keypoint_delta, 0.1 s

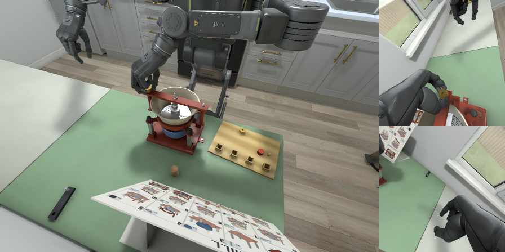R -387 331 611, 0 100 0, -33 0 -94, 16, tips 15 25 124, 15 69 125, 7 44 74, -10 40 66, -21 39 60. L -129 361 471, 1 100 0, 93 0 36, 17, tips 16 -31 124, 24 -64 126, 6 -63 125, -10 -40 59, -21 -40 54. Base. Camera 562, 2 76 65, 100 -3 0

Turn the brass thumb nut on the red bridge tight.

R500500501501500503498500495t500500500i500500500m500500500r500500500l500500500 L500500499487499488512499516t500485495i498509498m500507497r500499499l500500499 B500500500
